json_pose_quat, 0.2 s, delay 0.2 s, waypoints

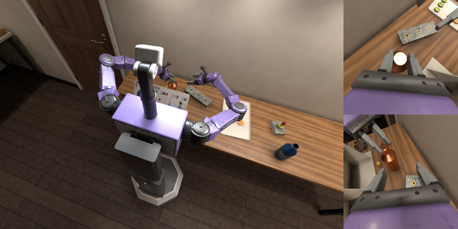R 624 -79 204, 20 80 -56, 97 -25 0, 80. L 598 65 181, 40 -57 -72, -82 -57 0, 38. Base. Camera -336 -223 1204, 51 15 -85, 33 -94 3
{"right": {"position": [0.624, -0.079, 0.204], "rotation": [0.289, -0.698, -0.541, -0.369], "gripper": 0.080}, "left": {"position": [0.598, 0.065, 0.181], "rotation": [0.173, 0.821, -0.430, 0.333], "gripper": 0.038}, "base": [0.000, 0.000, 0.000]}

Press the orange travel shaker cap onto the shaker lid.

{"right": {"rotation": [0.292, -0.696, -0.541, -0.372]}, "left": {"position": [0.598, 0.065, 0.162], "rotation": [0.173, 0.823, -0.424, 0.335], "gripper": 0.028}}
